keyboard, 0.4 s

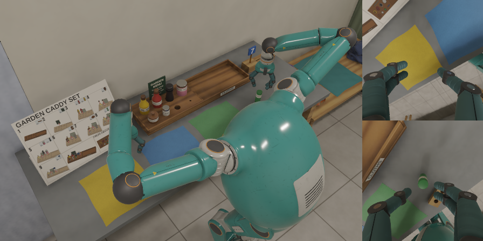R 390 1136 1260, 0 100 0, 99 0 -15, 45, tips 0 -31 145, 12 31 146, -12 30 146. L -209 1070 809, 0 100 1, 100 0 -3, 60, tips 0 39 146, 12 -38 146, -12 -38 147. Base. Camera 2074, 0 74 67, 100 0 0

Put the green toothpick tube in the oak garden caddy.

R> f5 q1 x7 thumb 0 4 0 index 0 -3 0 middle 0 -3 0 L> x1
